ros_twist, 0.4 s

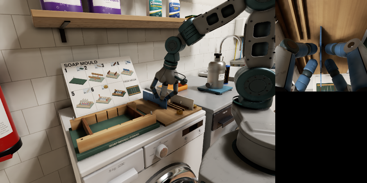R 486 -42 73, 31 1 -95, 72 65 24, 28, tips 0 -23 158, 24 0 157, 0 23 158, -24 0 158. Base. Camera 7 466 327, 76 -57 -30, -61 -79 -7

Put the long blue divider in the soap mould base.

twist: {linear: {x: 0.001, y: -0.001, z: -0.021}, angular: {x: 0.00, y: 0.00, z: 0.00}}
gripper: {position: 0.026}
thumb: {thumb_x: 0.000, thumb_y: -0.003, thumb_z: 0.002}
index: {index_x: 0.004, index_y: 0.000, index_z: 0.004}
middle: {middle_x: 0.000, middle_y: 0.006, middle_z: 0.004}
ring: {ring_x: -0.006, ring_y: 0.000, ring_z: 0.004}
cmd_vel: {linear: {x: 0.000, y: 0.000}, angular: {z: 0.000}}
